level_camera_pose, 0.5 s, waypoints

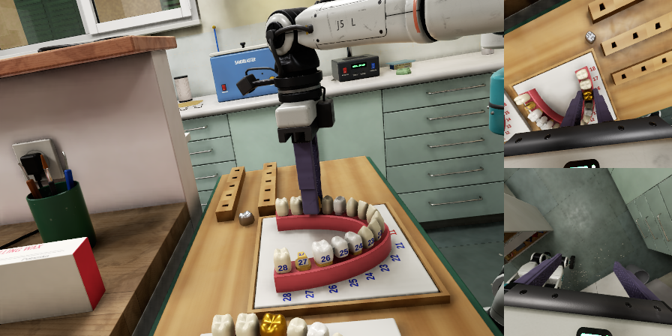R 610 61 1294, 0 100 0, 73 0 69, 128. L 57 253 558, -1 100 0, 31 0 95, 26. Base. Camera 322, -5 31 95, 99 16 0
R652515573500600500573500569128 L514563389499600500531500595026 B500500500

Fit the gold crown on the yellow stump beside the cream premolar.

L514563389500600500531500595041
